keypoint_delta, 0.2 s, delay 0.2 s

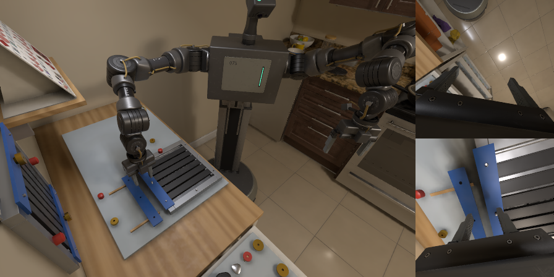R -234 691 521, 0 100 0, 76 0 65, 52. L 510 501 524, 0 100 0, 100 0 -8, 110. Base. Camera 1621, 3 66 75, 100 -4 0

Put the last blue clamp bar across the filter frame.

R478521464499500500498501501 L500501499 B500500500
